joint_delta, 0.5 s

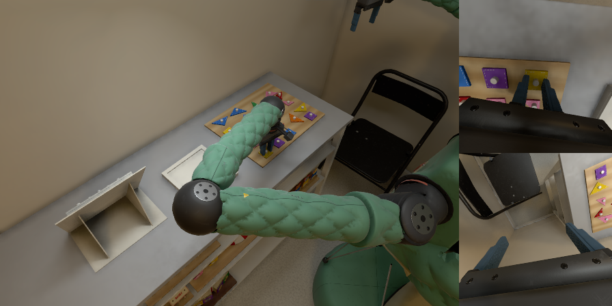R joints 120 55 -92 103 -68 108 -129, 698 -325 306, 0 0 -100, 0 100 0, 110. L joints 127 60 -125 131 101 -77 64, 573 272 27, 0 0 -100, 1 100 0, 25. Torso joints 455. Camera 5 847 912, 54 -38 -75, -58 -81 -1

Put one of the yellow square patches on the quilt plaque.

L499499500499500500499492
